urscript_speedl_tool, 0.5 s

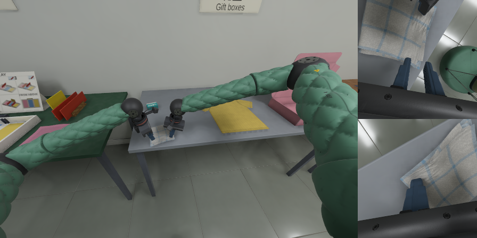R -45 534 508, -21 98 1, -97 -21 10, 0. L -148 481 451, 23 96 13, 42 2 -91, 25. Base. Camera 550, 0 62 78, 100 0 0

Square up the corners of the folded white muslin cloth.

speedl(in_tool([0.000, 0.000, 0.000, 0.00, 0.00, 0.00]), a=5) # right
rq_move(255) # right
speedl(in_tool([0.005, 0.008, 0.000, 0.26, 0.03, -0.61]), a=5) # left
rq_move(206) # left
set_base([0.000, 0.000, 0.000])
